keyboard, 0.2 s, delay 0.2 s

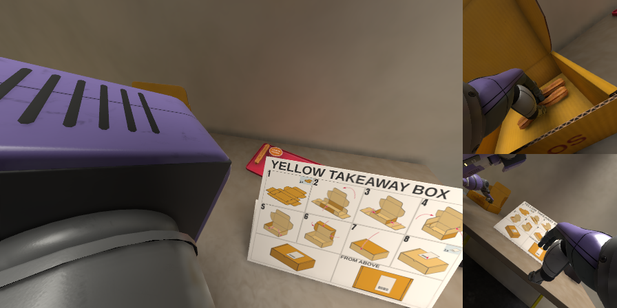R 279 395 -230, -1 79 62, -2 -62 79, 62, tips 15 8 124, 21 85 125, 4 86 125, -12 86 122. L -258 488 488, 5 98 21, -26 21 -94, 10, tips 15 -35 124, 21 -59 125, 4 -61 125, -13 -57 122. Base. Head 59 44. Camera 1292, 0 69 72, 100 0 0

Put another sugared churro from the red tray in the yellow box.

L> z12 thumb -1 14 2 index 1 -11 1 middle 0 -8 1 ring 0 -10 0
